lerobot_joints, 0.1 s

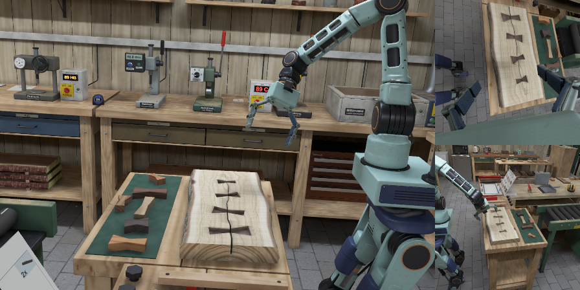R joints 94 15 68 128 28 48 29, 406 -51 1098, 29 49 -83, 91 14 40, 138. Torso joints 421. Base. Camera 519 1350 1477, 3 -96 -29, -100 -5 6
{"j1.pos": 94.0, "j2.pos": 15.2, "j3.pos": 67.8, "j4.pos": 127.7, "j5.pos": 27.9, "j6.pos": 47.6, "j7.pos": 29.4, "grip.pos": 100, "t1.pos": 420.9, "forward.pos": 0.0, "left.pos": 0.0, "turn_left.pos": 0.0}

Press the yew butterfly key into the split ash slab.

{"j1.pos": 88.2, "j2.pos": 16.2, "j3.pos": 69.6, "j4.pos": 129.7, "j5.pos": 34.2, "j6.pos": 38.9, "j7.pos": 39.0, "grip.pos": 100, "t1.pos": 420.9, "forward.pos": -0.1, "left.pos": 0.1, "turn_left.pos": 0.0}
